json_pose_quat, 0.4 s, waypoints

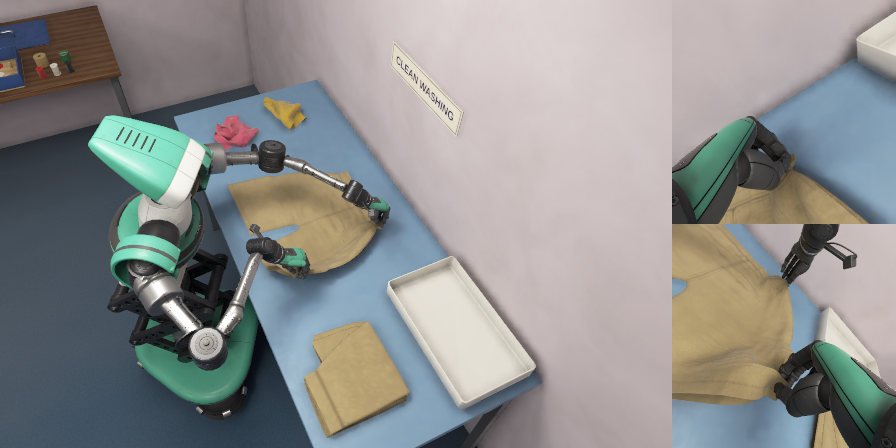R 448 -49 914, 4 -9 -100, 85 52 -1, 0, tips 18 46 121, 22 62 126, 4 60 125, -12 54 122, -27 57 110. L 722 216 867, 4 -9 -100, -85 -53 1, 0, tips 14 -52 119, 17 -57 125, 3 -55 124, -12 -52 122, -28 -53 109. Base. Camera 623 -987 2320, -3 63 -77, 100 7 2
{"right": {"position": [0.448, -0.049, 0.914], "rotation": [0.040, 0.487, 0.872, -0.026], "gripper": 0.000, "thumb": [0.018, 0.046, 0.121], "index": [0.022, 0.062, 0.126], "middle": [0.004, 0.060, 0.125], "ring": [-0.012, 0.054, 0.122], "little": [-0.027, 0.057, 0.110]}, "left": {"position": [0.722, 0.216, 0.867], "rotation": [0.029, 0.874, -0.483, 0.040], "gripper": 0.000, "thumb": [0.014, -0.052, 0.119], "index": [0.017, -0.057, 0.125], "middle": [0.003, -0.055, 0.124], "ring": [-0.012, -0.052, 0.122], "little": [-0.028, -0.053, 0.109]}, "base": [0.000, 0.000, 0.000]}

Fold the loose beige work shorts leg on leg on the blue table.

{"right": {"position": [0.433, -0.022, 0.945], "rotation": [0.054, 0.481, 0.875, -0.032], "thumb": [0.020, 0.070, 0.108], "index": [0.020, 0.040, 0.118], "middle": [0.004, 0.050, 0.121], "little": [-0.027, 0.056, 0.110]}, "left": {"position": [0.718, 0.231, 0.883], "rotation": [0.035, 0.877, -0.477, 0.051], "thumb": [0.019, -0.070, 0.109], "index": [0.019, -0.038, 0.117], "middle": [0.004, -0.048, 0.121]}}
